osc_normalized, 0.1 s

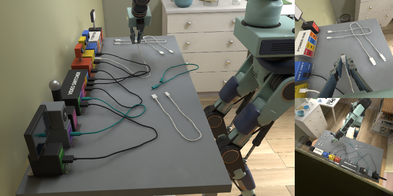R 535 -157 884, 10 -55 -83, -98 -19 1, 15. Base. Camera 516 1093 1313, -2 -86 -51, -100 3 -2

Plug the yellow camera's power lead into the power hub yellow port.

[0.034, -0.034, 0.024, 0.002, -0.001, 0.119, 1.00, 0.000, 0.000, 0.000]
